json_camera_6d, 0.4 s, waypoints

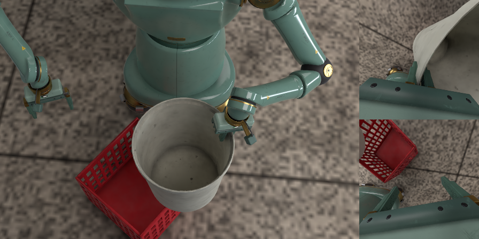R -416 -32 1515, 4 55 84, -96 25 -12, 110. L 140 53 1430, -16 50 85, -96 12 -24, 10. Camera 1889, 0 -44 -90
{"right": {"position": [-0.416, -0.032, 1.515], "rotation": [0.271, 0.799, -0.537, -0.962, 0.249, -0.115], "gripper": 0.110}, "left": {"position": [0.140, 0.053, 1.430], "rotation": [0.219, 0.861, -0.460, -0.963, 0.116, -0.243], "gripper": 0.010}}

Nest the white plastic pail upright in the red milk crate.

{"right": {"position": [-0.418, -0.032, 1.516], "rotation": [0.271, 0.797, -0.541, -0.962, 0.250, -0.114], "gripper": 0.110}, "left": {"position": [-0.014, 0.045, 1.443], "rotation": [0.102, 0.877, -0.470, -0.972, -0.012, -0.233], "gripper": 0.000}}
